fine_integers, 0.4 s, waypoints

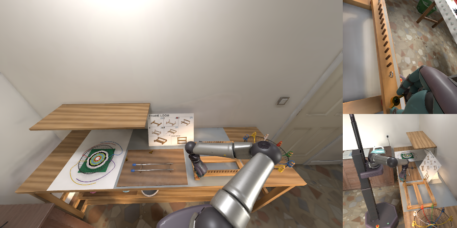R 380 -122 84, 14 11 -98, -74 -65 -18, 13, tips 14 27 125, 15 67 125, 6 44 74, -10 41 66, -21 39 59. Base. Camera 28 136 888, 78 -15 -60, -19 -98 0
38019,-12202,8361,-27106,12360,-1142,1331,1374,2689,12452,1545,6674,12503,585,4366,7415,-970,4070,6554,-2118,3873,5919,0,0,0

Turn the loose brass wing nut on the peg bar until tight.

37979,-12062,8361,-16293,25655,-2186,702,1585,3360,12279,1648,6070,12397,584,4367,7316,-970,4070,6454,-2095,3864,5908,-9,-2,-2
